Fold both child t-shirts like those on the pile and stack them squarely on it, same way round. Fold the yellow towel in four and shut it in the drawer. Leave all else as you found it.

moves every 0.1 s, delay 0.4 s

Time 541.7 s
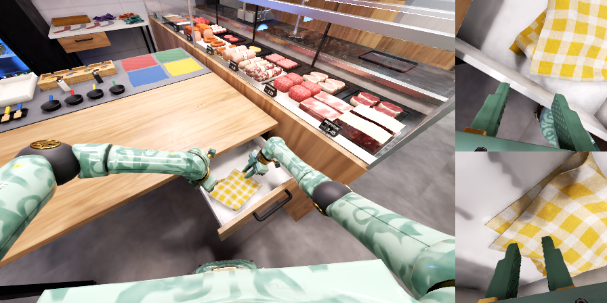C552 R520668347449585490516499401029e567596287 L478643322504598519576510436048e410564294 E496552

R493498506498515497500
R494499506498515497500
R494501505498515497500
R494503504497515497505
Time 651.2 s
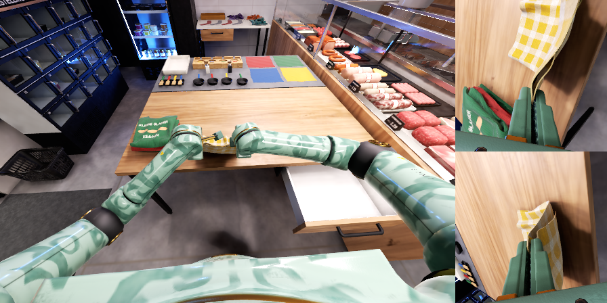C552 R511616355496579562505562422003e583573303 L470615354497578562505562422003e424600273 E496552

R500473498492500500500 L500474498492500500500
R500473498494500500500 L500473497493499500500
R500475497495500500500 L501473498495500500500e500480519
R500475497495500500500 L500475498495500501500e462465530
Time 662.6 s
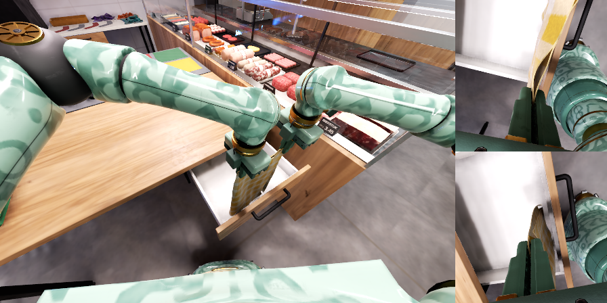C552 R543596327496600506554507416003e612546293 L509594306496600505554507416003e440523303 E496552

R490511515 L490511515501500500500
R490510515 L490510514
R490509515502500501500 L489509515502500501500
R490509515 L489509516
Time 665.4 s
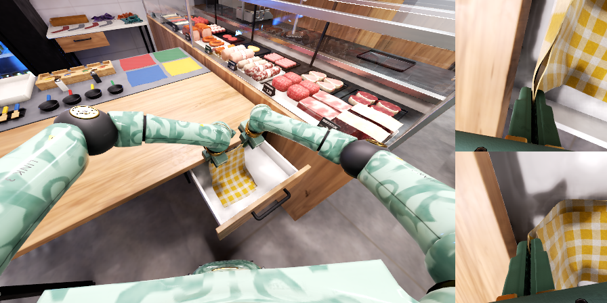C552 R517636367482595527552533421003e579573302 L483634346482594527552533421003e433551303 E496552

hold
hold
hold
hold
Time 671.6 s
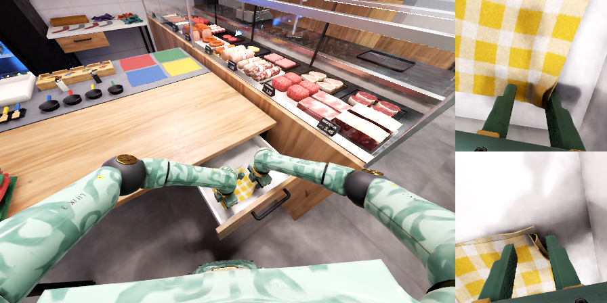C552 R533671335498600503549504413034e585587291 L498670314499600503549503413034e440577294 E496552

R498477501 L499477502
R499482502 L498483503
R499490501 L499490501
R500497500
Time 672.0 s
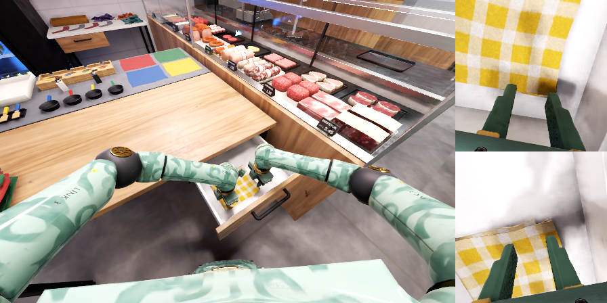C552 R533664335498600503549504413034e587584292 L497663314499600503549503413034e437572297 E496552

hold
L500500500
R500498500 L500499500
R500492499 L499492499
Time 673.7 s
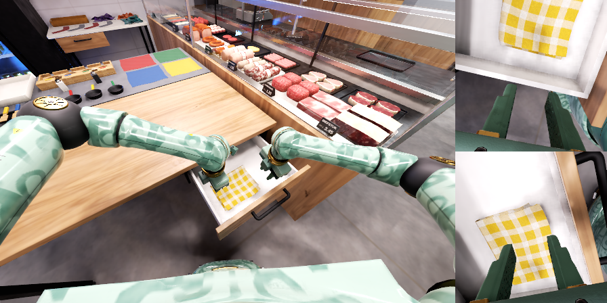C552 R538634327492599514543516411037e607571288 L486627315494599511552512416034e422545302 E496552

R514514474511497505500 L472485509505498504500
R512515476512497506500 L472486509505498504500
R509516480513497507500 L474488508505498503500
R505517483514497507500 L478490507504499502500
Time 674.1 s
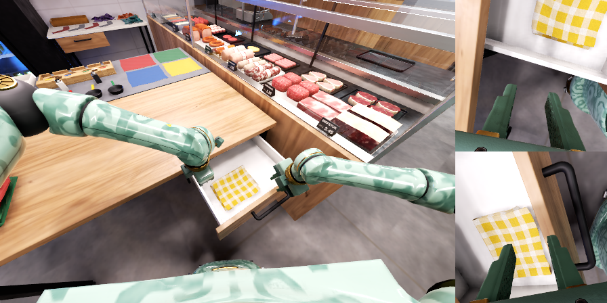C552 R546634315483595527542532415037e621569273 L473617318488597520554523419034e414535300 E496552

R501518486515497506500 L480492507503499502500
R499518487514497506500 L481494506503498501500
R498515491512497505500 L486496504503498501500
R497511494509498504500 L491498502
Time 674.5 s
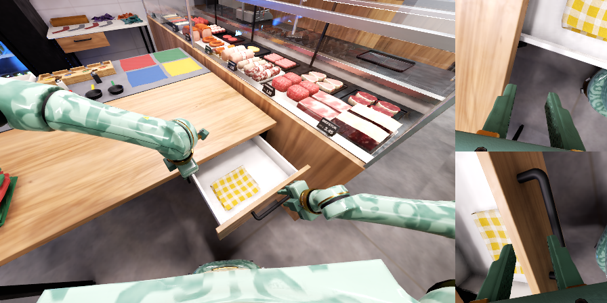C552 R551641304473586542542550424037e629567258 L461610321482595527555532423034e405530296 E496552

R498506497 L496499501
hold
L500500500
hold
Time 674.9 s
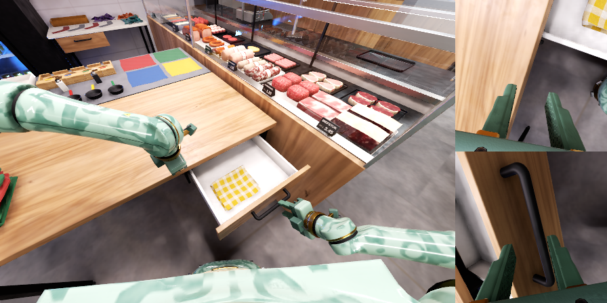C552 R551649298463574557540568438037e630570249 L453608324480593531557537426034e399528293 E496552

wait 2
R498507504501499500494e497505505
R495515508
R493517510
R493514510
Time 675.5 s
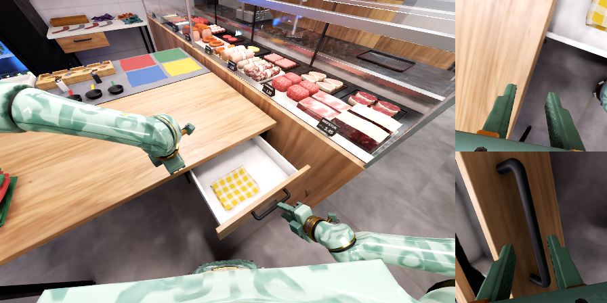C552 R550651298462571559539571440037e629572248 L452608324480593531556537426034e399528293 E496552

R495510509
R496507507
R497505504
R499503502
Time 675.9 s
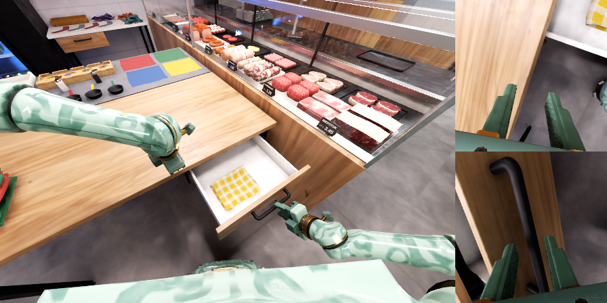C552 R548656301461570559539571442031e627576250 L452607324480593531556537426034e399528292 E496552

hold
hold
R500500499500500500469
hold
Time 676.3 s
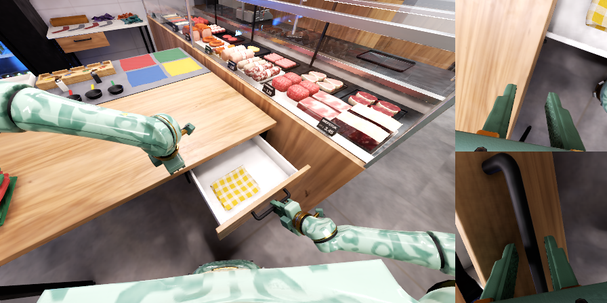C552 R546659304461570559539571441031e624579252 L452607324480593531556537426034e399528292 E496552

hold
hold
hold
hold
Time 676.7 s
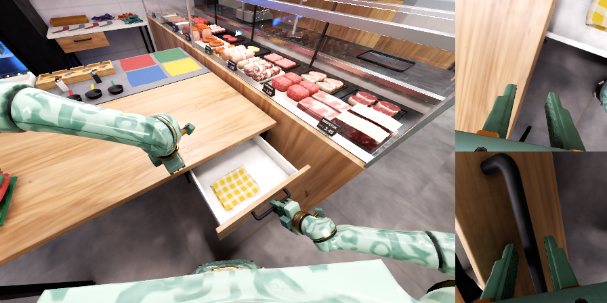C552 R546660304461570559539571441029e624580252 L452607324480593531556537426034e399528292 E496552

R499500501
R497500503499500500500
R495500507
R492500512
R489500517
R487500519
R486500521
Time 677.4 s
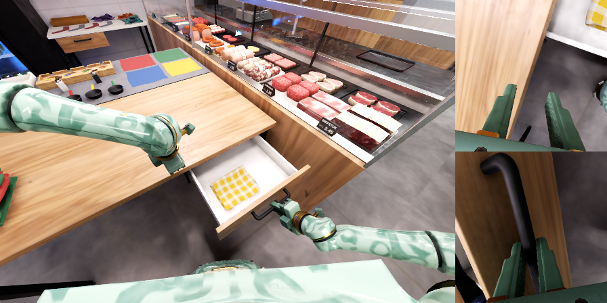C552 R546660304461571559539571441014e624580252 L452607324480593531556537426034e398528293 E496552

R484500523
R484500525
R483499525
R484499524
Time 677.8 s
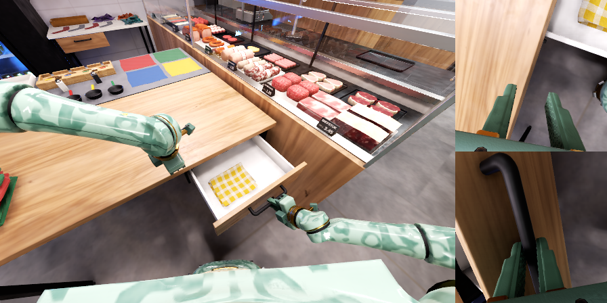C552 R543660309462571558540570440014e621582256 L452607324480593531556537426034e398528293 E496552

R484499525
R484499525
R483499525
R484499524
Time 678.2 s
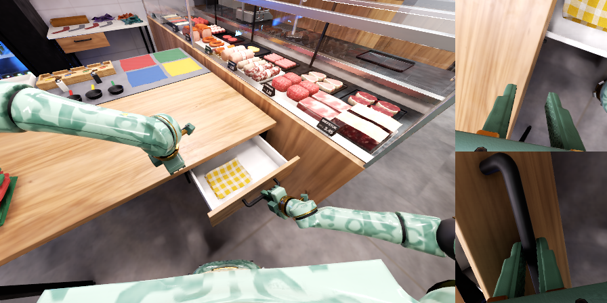C552 R537660318461572558540570440014e616585262 L452607324480593531556537426034e398528293 E496552

R484499524
R484499525
R484499525
R484499524501501501500
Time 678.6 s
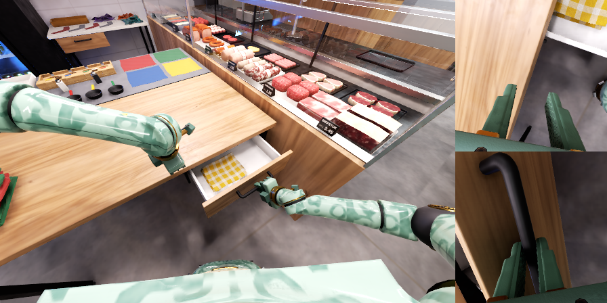C552 R531660327461572558540570440014e610587269 L452607324480593531556537426034e398528293 E496552

R484499524
R484499524
R484499524
R484499524
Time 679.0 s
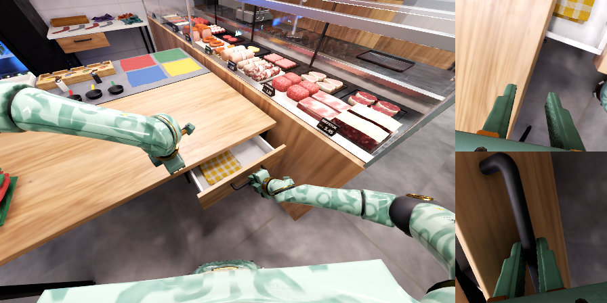C552 R525660337461572558540570440014e604588276 L452607324480593531556537426034e398528293 E496552

R484499524
R485499523
R486499522
R487499519
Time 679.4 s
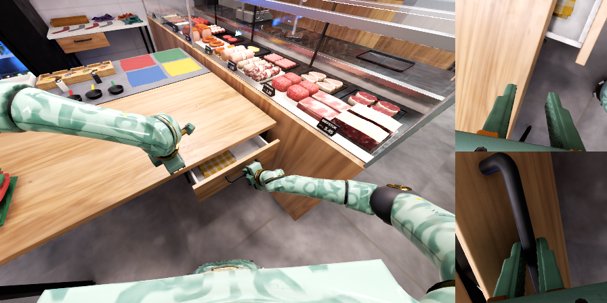C552 R519660346461571558540570441014e596589282 L452607324480593531556537426034e398528293 E496552

R489499517
R491499514
R492499512
R494499509
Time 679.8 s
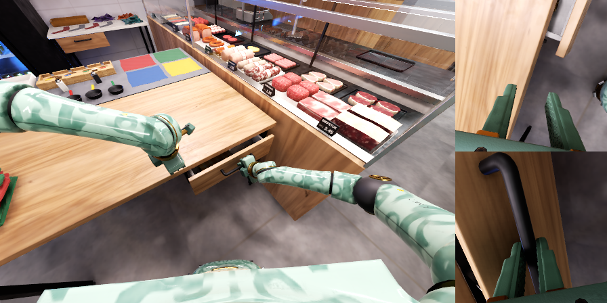C552 R513660355461571558540570441014e589588288 L452607324480593531556537426034e398528293 E496552

hold
hold
hold
R497499505
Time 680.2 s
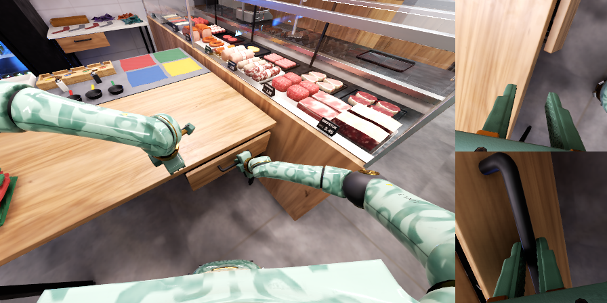C552 R509660360461571558539570441014e584587291 L452607324480593531556537426034e398528293 E496552

R496499507
R495499508
R494499508
R494498508
R495498508
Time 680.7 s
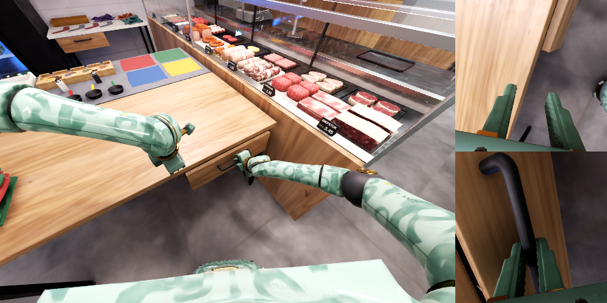C552 R509660360461571558539570441014e583587291 L452607324480593531556537426034e398528293 E496552

R494498509
R494498509
R495498508
R496498507
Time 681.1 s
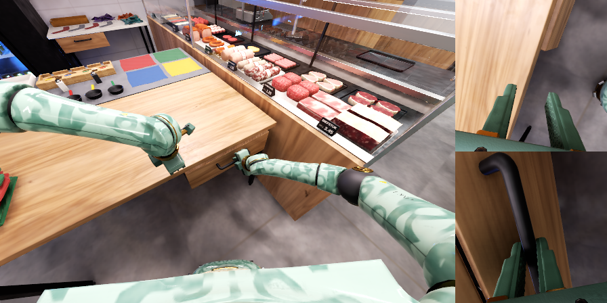C552 R508660362461571558540570441014e581587292 L452607324480593531556537426034e398528293 E496552

R496498506
R496498506
R495498507
R495498507
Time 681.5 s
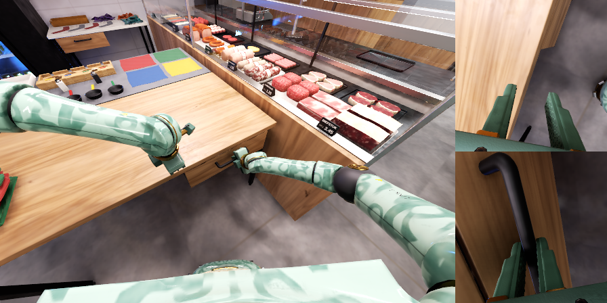C552 R506660364461571558540570441014e578586294 L452607324480593531556537426034e398528293 E496552

R496498506
R500499500500500500500
hold
hold
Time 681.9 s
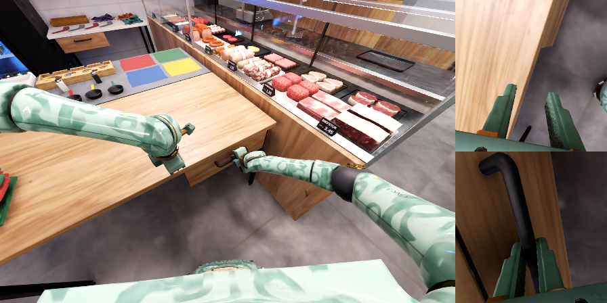C552 R505660366461571558540570441014e577586294 L452607324480593531556537426034e398528293 E496552

hold
hold
hold
R499498500501500501518
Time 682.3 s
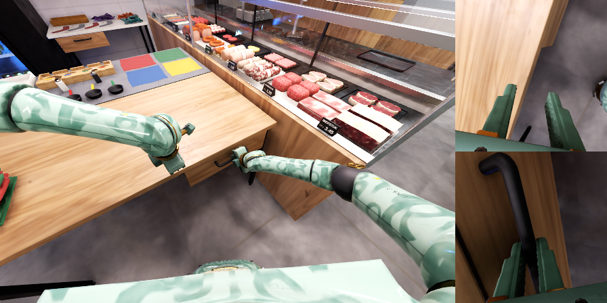C552 R506660365462572558540570440014e577586294 L452607324480593531556537426034e399528292 E496552

hold
hold
hold
R501499499
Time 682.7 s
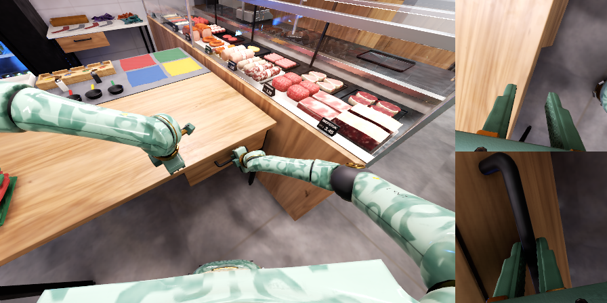C552 R506660366462572558540570440014e577586294 L452607324480593531556537426034e399528292 E496552

R502496497
R503493494
R505490491
R508486489
R509482486
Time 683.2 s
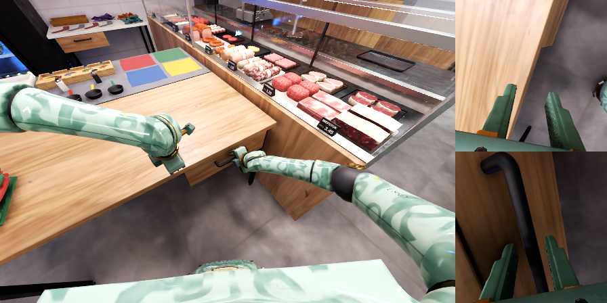C552 R506659365461571559539571441032e577586294 L452607324480593531556537426034e399528292 E496552

R511480484500500500518
R512478482
R512477481500500500521
R513477480
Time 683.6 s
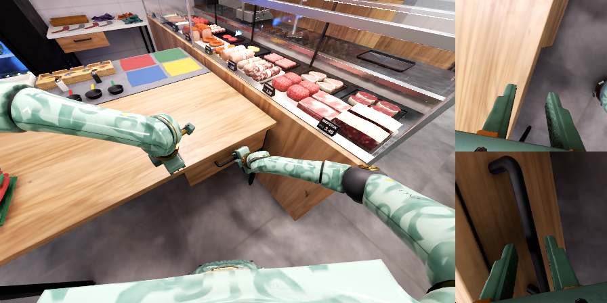C552 R508654361461571559539571441032e583585293 L452607324480593531556537426034e399528292 E496552

R513477480500500500521
R512476480
R512477480499500500520
R512478482
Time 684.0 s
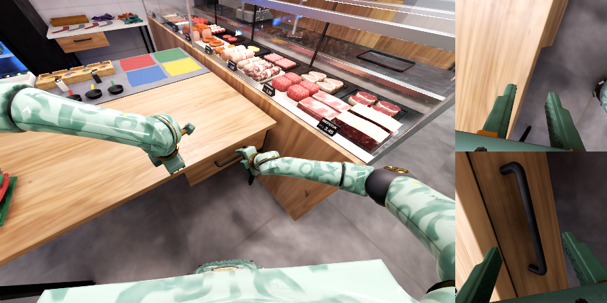C552 R514644353461571559539571441069e594582289 L452607324480593531556537426034e399528292 E496552

R510481484
R508485487
R506489491
R503494495
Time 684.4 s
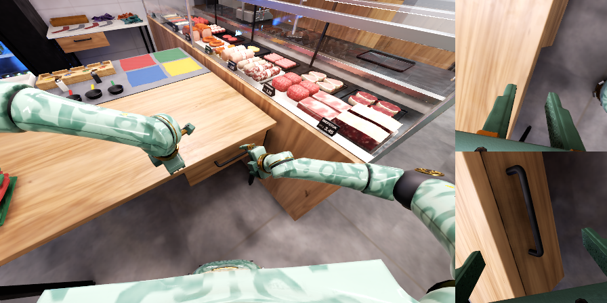C552 R520634344461571559539570441110e605578285 L452607324480593531556537426034e399528292 E496552

hold
hold
hold
hold
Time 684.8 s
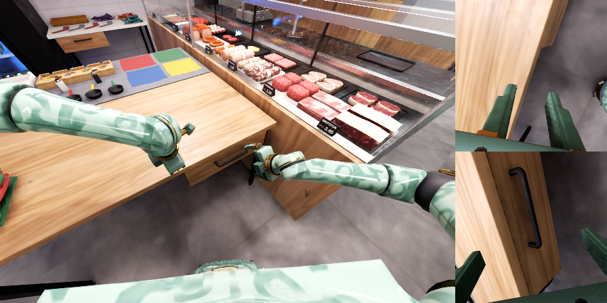C552 R523628339461571559539570440110e610574282 L452607324480593531556537426034e399528292 E496552

hold
R501500500
hold
hold
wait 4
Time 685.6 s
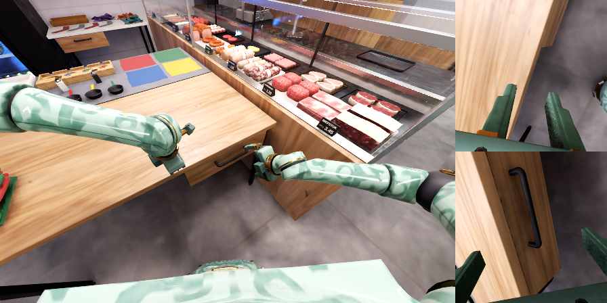C552 R523628339461571559539570440110e611574282 L452607324480593531556537426034e399528292 E496552

hold
hold
hold
hold
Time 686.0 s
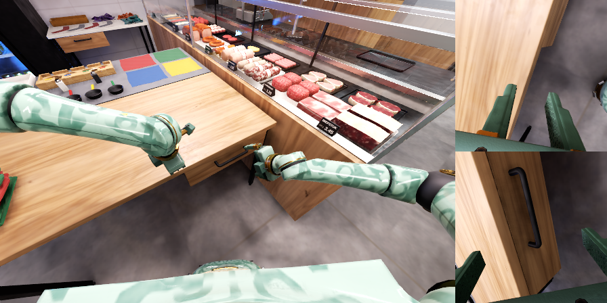C552 R523628339461571559539570440110e611574282 L452607324480593531556537426034e399528292 E496552

hold
hold
hold
hold
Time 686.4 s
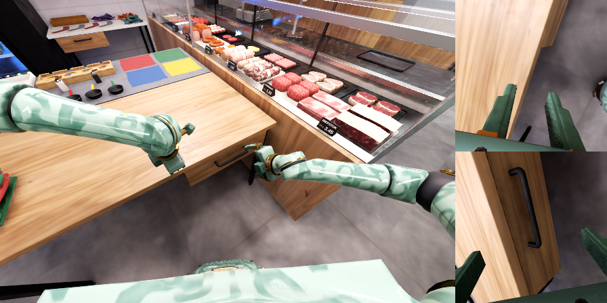C552 R523628339461571559539570440110e611574282 L452607324480593531556537426034e399528292 E496552

done
